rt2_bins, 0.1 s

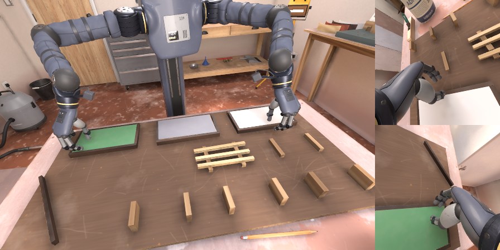R 459 -508 66, -15 15 -98, 68 -70 -21, 30, tips 15 24 124, 24 70 125, 6 70 125, -10 40 66, -21 39 60. L 660 179 63, -21 -1 -98, -98 -3 21, 31, tips 15 -24 124, 24 -70 126, 6 -70 125, -10 -40 66, -22 -39 60. Base. Camera 1025 -285 482, -74 24 -63, 36 93 -6

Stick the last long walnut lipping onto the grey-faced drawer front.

0 132 132 128 128 128 142 174 128 128 128 128 128 128 128 128 128 128 128 128 128 128 128 128 128 128 128 128 128 174 128 128 128 128 128 128 128 128 128 128 128 128 128 128 128 128 128 128
